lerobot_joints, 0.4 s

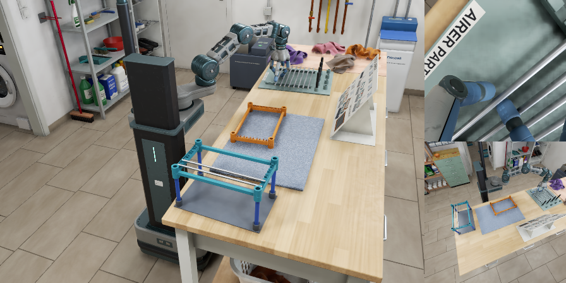R joints 37 -4 53 52 1 75 51, 623 -387 909, 0 0 -100, 8 -100 0, 10, tips 0 -13 157, 124 0 138, 0 15 157, -124 0 138. Torso joints 572. Base. Camera -1454 -871 1812, 76 35 -55, 39 -92 -4
{"j1.pos": 37.1, "j2.pos": -3.8, "j3.pos": 53.4, "j4.pos": 51.9, "j5.pos": 1.0, "j6.pos": 74.7, "j7.pos": 51.1, "grip.pos": 6, "thumb_x.pos": 0.0, "thumb_y.pos": -13.1, "thumb_z.pos": 157.4, "index_x.pos": 124.3, "index_y.pos": 0.0, "index_z.pos": 137.7, "middle_x.pos": 0.0, "middle_y.pos": 15.5, "middle_z.pos": 156.7, "ring_x.pos": -124.2, "ring_y.pos": 0.0, "ring_z.pos": 138.0, "t1.pos": 572.1, "forward.pos": 0.0, "left.pos": 0.0, "turn_left.pos": 0.0}

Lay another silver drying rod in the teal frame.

{"j1.pos": 37.1, "j2.pos": -3.7, "j3.pos": 53.6, "j4.pos": 51.7, "j5.pos": 0.7, "j6.pos": 74.8, "j7.pos": 51.3, "grip.pos": 3, "thumb_x.pos": 0.0, "thumb_y.pos": -5.5, "thumb_z.pos": 157.5, "index_x.pos": 124.3, "index_y.pos": 0.0, "index_z.pos": 137.7, "middle_x.pos": 0.0, "middle_y.pos": 17.0, "middle_z.pos": 157.4, "ring_x.pos": -123.4, "ring_y.pos": 0.0, "ring_z.pos": 138.7, "t1.pos": 572.1, "forward.pos": 0.0, "left.pos": 0.0, "turn_left.pos": 0.0}
